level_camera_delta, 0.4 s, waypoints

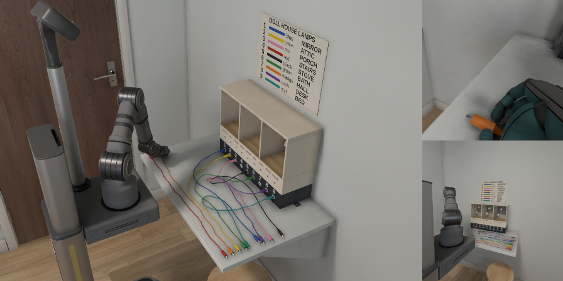R -250 1190 1724, -31 83 46, 87 5 48, 9, tips 14 25 90, 15 55 91, 6 37 62. Base. Camera 1189, 0 54 84, 100 0 0

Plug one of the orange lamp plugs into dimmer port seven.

R503503501503500495501t500499500i500499500m500500500 B500500500
